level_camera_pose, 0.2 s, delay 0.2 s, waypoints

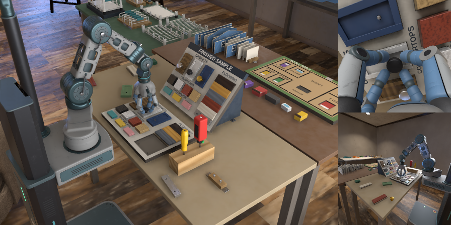R -130 1084 1567, 0 100 0, -89 0 46, 34, tips 0 -27 157, 27 0 158, 0 27 157, -27 0 157. Base. Camera 1137, -1 58 82, 100 1 0
R468771642500600500411500546034t500500500i500500500m500500500r500500500 B500500500

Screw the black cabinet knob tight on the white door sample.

R468771642500600500432500573024t500505500i494500500m500495500r505500500
